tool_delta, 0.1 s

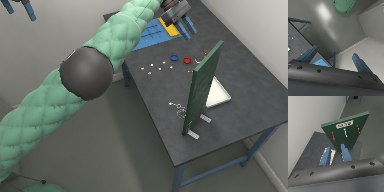R 148 579 719, 56 68 -47, -65 1 -76, 32. L -507 513 800, 0 100 0, -89 0 45, 110. Camera 1063, -4 80 59, 100 5 0

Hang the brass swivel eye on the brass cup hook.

R502493500501502498500 L501500500
